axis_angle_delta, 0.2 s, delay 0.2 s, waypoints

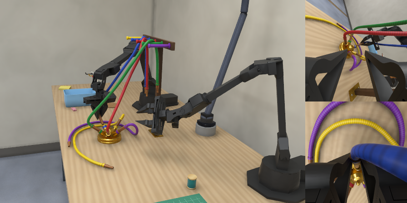R 475 -219 77, 5 3 -100, -98 -18 -5, 10. L 395 43 157, 49 -82 -30, -37 -51 77, 35. Camera 893 1010 570, -48 -83 -30, -87 49 4

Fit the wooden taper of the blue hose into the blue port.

right position: 0.0 0.2 -0.2; gripper: 0.6
left rotation: -0.51 -0.59 -0.62 0.1; gripper: 3.5
